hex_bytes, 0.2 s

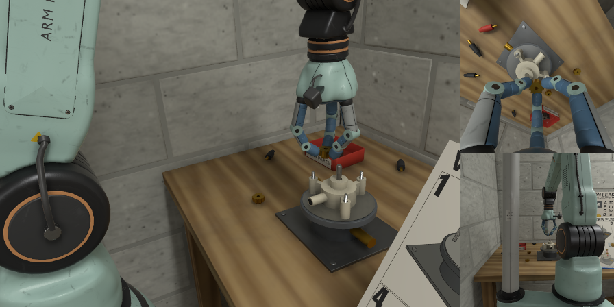R 137 258 545, 0 100 1, -56 -1 83, 19, tips 0 -19 145, 15 8 144, -15 8 145. Base. Camera 421, -4 42 91, 100 9 0

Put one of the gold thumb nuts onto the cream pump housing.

8726308458037F66F9F81800800800800800800800800800800800800
